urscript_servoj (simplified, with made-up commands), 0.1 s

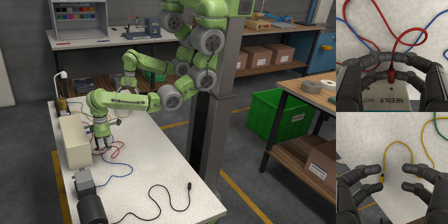R joints 0 -50 55 107 133 133 150, 329 -191 88, 12 3 -99, 94 -32 11, 32, tips 18 -24 131, 18 24 131, -18 24 131, -18 -24 131. L joints -3 0 48 54 134 129 51, 533 171 51, -1 0 -100, -6 100 0, 0, tips 19 6 130, 18 -6 132, -18 -13 130, -18 11 130. Torso joints 742. Base. Camera 657 1135 795, -35 -79 -50, -92 38 5
right: servoj([-0.0008, -0.8792, 0.9625, 1.8735, 2.3154, 2.3174, 2.6261])
right: rq_move(190)
right: set_thumb([0.018, -0.024, 0.131])
right: set_index([0.018, 0.024, 0.131])
right: set_middle([-0.018, 0.024, 0.131])
right: set_ring([-0.018, -0.024, 0.131])
left: servoj([-0.0591, 0.0064, 0.8374, 0.9358, 2.3311, 2.2492, 0.8827])
left: rq_move(255)
left: set_thumb([0.019, 0.006, 0.130])
left: set_index([0.018, -0.006, 0.132])
left: set_middle([-0.018, -0.013, 0.130])
left: set_ring([-0.018, 0.011, 0.130])
set_torso([0.742])
set_base([0.000, 0.000, 0.0000])

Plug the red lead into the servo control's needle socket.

right: servoj([0.0412, -0.8850, 0.9504, 1.8518, 2.2707, 2.3629, 2.6972])
left: servoj([-0.0595, 0.0057, 0.8373, 0.9374, 2.3319, 2.2475, 0.8826])
left: set_thumb([0.019, -0.012, 0.116])
left: set_index([0.018, 0.023, 0.106])
left: set_middle([-0.018, 0.015, 0.110])
left: set_ring([-0.018, -0.015, 0.110])
